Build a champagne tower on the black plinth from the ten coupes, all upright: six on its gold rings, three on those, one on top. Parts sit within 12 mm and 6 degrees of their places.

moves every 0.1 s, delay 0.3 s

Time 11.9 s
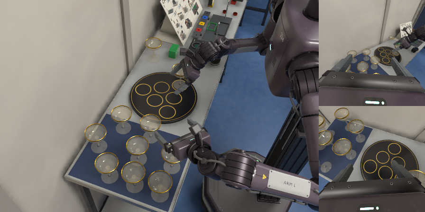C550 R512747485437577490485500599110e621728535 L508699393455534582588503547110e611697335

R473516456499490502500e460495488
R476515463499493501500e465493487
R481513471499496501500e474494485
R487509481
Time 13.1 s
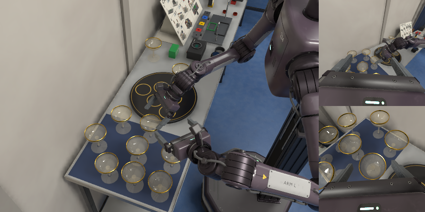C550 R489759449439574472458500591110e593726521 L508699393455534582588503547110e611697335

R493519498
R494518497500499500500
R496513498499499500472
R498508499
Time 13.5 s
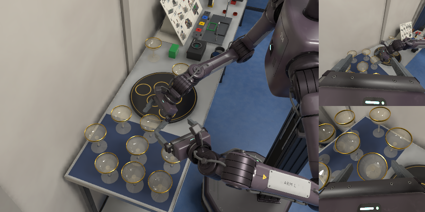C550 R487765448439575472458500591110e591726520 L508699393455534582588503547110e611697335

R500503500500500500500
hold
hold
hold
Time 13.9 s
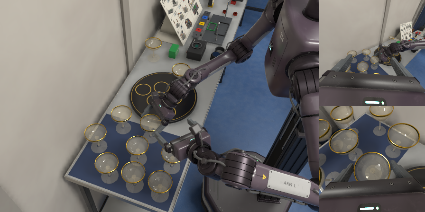C550 R485771447440575471457500590104e589725519 L508699393455534582588503547110e611697335

hold
hold
hold
R502499501
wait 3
R501494501
R502488502e501501498
R504478508e505503501
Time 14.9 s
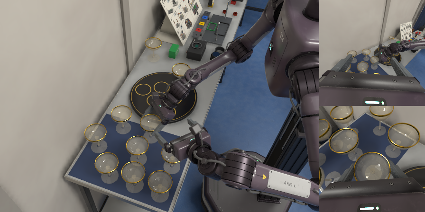C550 R485771447440575471457500590090e589725519 L508699393455534582588503547110e611697335

R508471515
R514472527500498500500
R520477538500497500500
R524484546500497500500e531506515
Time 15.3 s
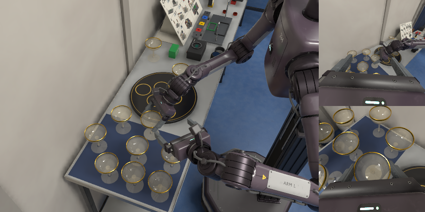C550 R486764449440575471457500590090e590726519 L508699393455534582588503547110e611697335

R525490549500496500500e533505513
R526495549500495500500e530503515
R526499549500495500500e527501517
R526503549500496500500e526498519
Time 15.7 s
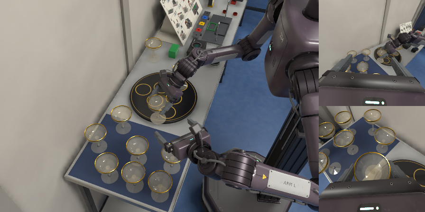C550 R495756466441575469453500588090e601728526 L508699394455534582588503547110e611697335

R525505547500497500500e524495522
R522505542500497500500e521493520
R518506535
R512506523
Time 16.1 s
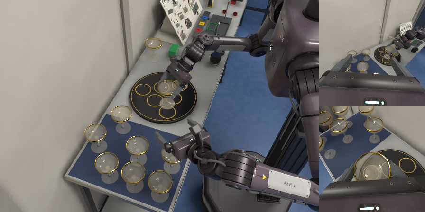C550 R505756487443574465448500585090e614728534 L508699393455534582588503547110e611697335

R507504513
R504502506
R502500502
hold
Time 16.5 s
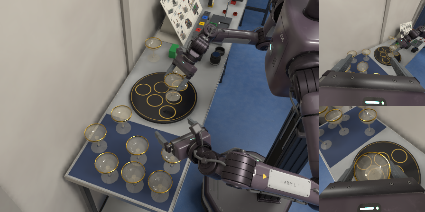C550 R512758499444574464446500584090e623726541 L508699394455534582588503547110e611697335

hold
R502502504
R503507507
R504512508
R503515506
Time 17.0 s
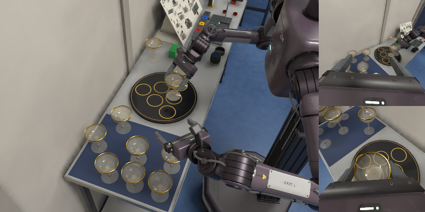C550 R512759500444575464446500584090e624725542 L508699393455534582588503547110e611697335

R502514504e503501496
R502511502
R502506501
R502503501499500500513
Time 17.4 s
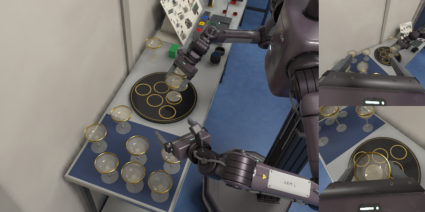C550 R513764503444575464446500584090e626725543 L508699393455534582588503547110e611697335

hold
R501501501500500499500
hold
hold
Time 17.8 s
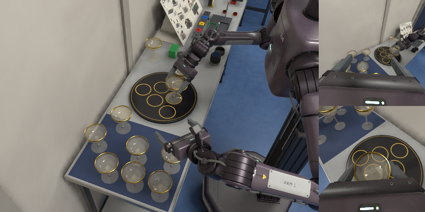C550 R513767503444574464446500584090e627725542 L508699393455534582588503547110e611697335

R502500500
hold
hold
hold
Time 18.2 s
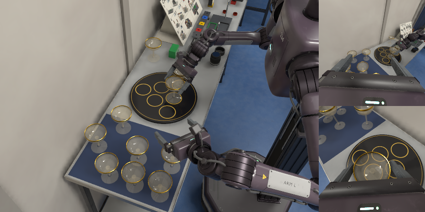C550 R513767503444575464446501584103e627725542 L508699393455534582588503547110e611697335

hold
R502495502
R505489504
R508479506
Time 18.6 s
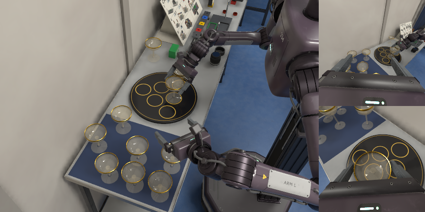C550 R513767503444575464446501584103e627725542 L508699393455534582588503547110e611697335

R511470508500500500507e501497508
R510466515500501500500e499495510
R507466523500503500500e496493514
R500471534500506500500e494492515
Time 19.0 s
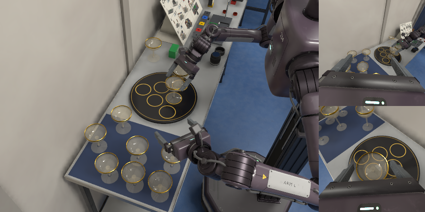C550 R516761505444575464446501584103e628724544 L508699393455534582588503547110e611697335

R493478544500509500500e494493514
R488486550500513500500e495494511
R485493553500516500500e496496507
R483499553500518501500e495498504
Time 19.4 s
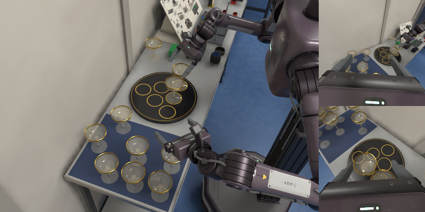C550 R517747516442575468452500588110e627721549 L508699393455534582588503547110e611697335

R482503552500519501500e494499502
R482506551500519500500e492500501
R482508550501519500500e490500501
R481510550501519500500e489500500
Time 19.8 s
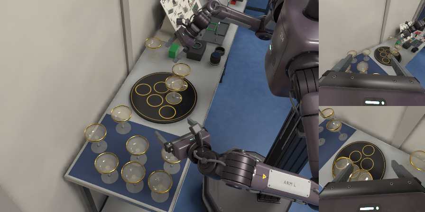C550 R511745536436574481471501596110e625719552 L508699394455534582588503547110e611697335

R481512550501518501500e488500501
R482515549500515501500e486498502
R482517547500513500500e483497504
R484516540501509500500e482495505
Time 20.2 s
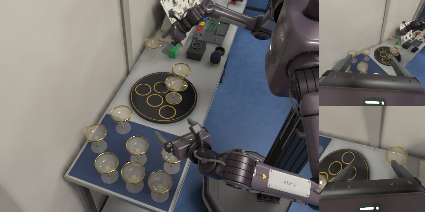C550 R501749561433574502503500600110e621719553 L508699394455534582588503547110e611697335

R487515532501505500500e484495505
R491510521e488496503
R496506511
R499503504
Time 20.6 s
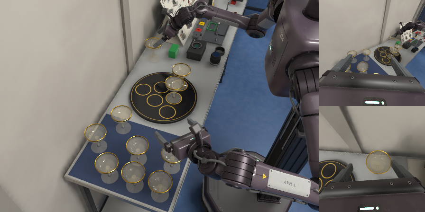C550 R493757580435575513520500598110e614718555 L508699394455534582588503547110e611697335

hold
hold
hold
hold
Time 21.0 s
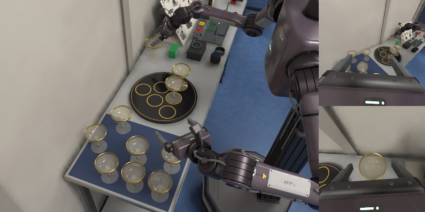C550 R491759585435574514520500598110e611716556 L508699394455534582588503547110e611697335

hold
R501500499
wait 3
R499505500
R496511501
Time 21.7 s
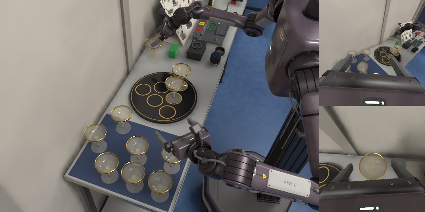C550 R491760585435574514520500598110e611716556 L508699394455534582588503547110e611697335

R494517502
R493519502500500501500
R494518501
R495513501500500500472
